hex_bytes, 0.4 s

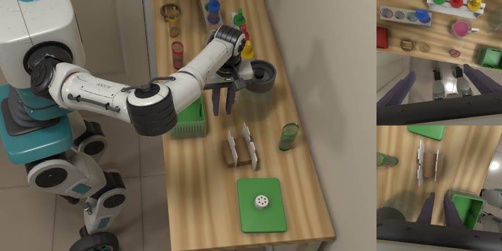R 94 998 794, 0 100 0, -99 0 -15, 24. L -73 829 1147, 0 100 0, 40 0 -92, 128. Base. Camera 1118, 0 80 60, 100 0 0

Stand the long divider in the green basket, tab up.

AF753B82B80B7F879DD00800800800800800800000800800800
